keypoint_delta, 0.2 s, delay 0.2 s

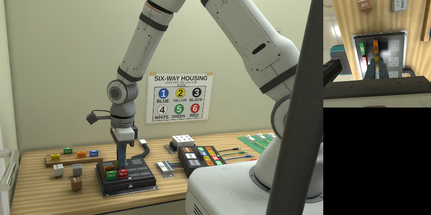R -95 419 763, 0 100 0, -36 0 93, 8. Base. Camera 488, 2 30 95, 100 -7 0

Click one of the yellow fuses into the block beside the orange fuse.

R499511500497499508503499494 B500500500
